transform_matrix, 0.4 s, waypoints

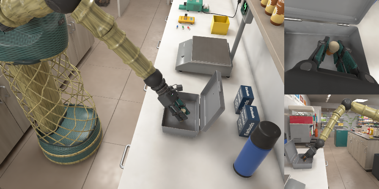R 940 -347 946, 68 -19 -71, -27 -96 0, 24. Camera 885 -1045 1694, -15 72 -68, 98 21 1
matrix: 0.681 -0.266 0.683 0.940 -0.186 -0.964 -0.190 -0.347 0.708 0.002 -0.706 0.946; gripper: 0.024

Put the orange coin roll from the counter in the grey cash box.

matrix: 0.683 -0.266 0.680 0.939 -0.184 -0.964 -0.192 -0.347 0.707 0.006 -0.707 0.944; gripper: 0.050
